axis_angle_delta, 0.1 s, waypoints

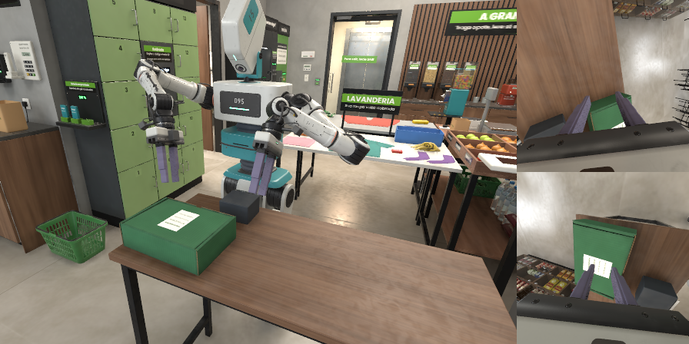R 544 -14 191, 27 31 -91, -95 -6 -31, 39. L 483 289 201, 47 2 -88, 88 5 47, 60. Base. Camera 1146 661 558, -81 -46 -36, -50 87 2

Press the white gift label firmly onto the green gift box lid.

right position: -0.7 -2.4 0.7; rotation: 0.56 -0.82 -0.12 0.4; gripper: 3.9
left position: 0.0 -0.1 0.0; rotation: 0.95 -0.19 0.24 0.1
base: -0.1 0.0 0.0
